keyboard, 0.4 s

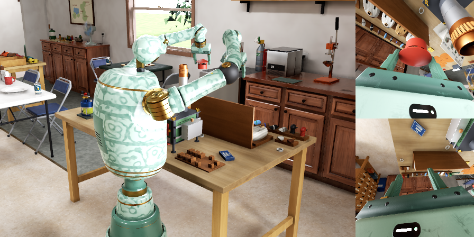R 300 368 1867, 20 91 37, -87 0 50, 66. L 150 367 2240, 14 90 41, -95 0 31, 74. Base. Camera 872, 0 31 95, 100 0 0

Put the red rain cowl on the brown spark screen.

L> a80 r39 w10 q6 x10
